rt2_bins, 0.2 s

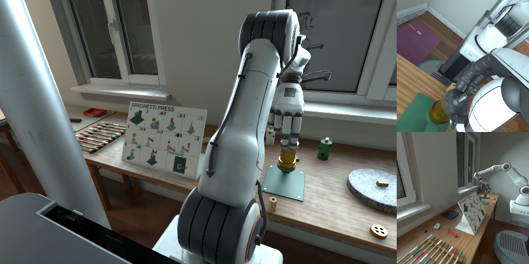R 546 -73 1006, -7 0 -100, -100 -4 7, 47, tips 19 32 176, 34 102 178, 9 100 178, -14 60 80, -31 60 73. Base. Camera -169 -95 1397, 78 42 -46, 44 -90 -7

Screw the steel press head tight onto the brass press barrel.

0 128 128 128 127 128 98 195 129 127 129 128 128 128 128 128 128 128 128 128 128 128 128 128 128 128
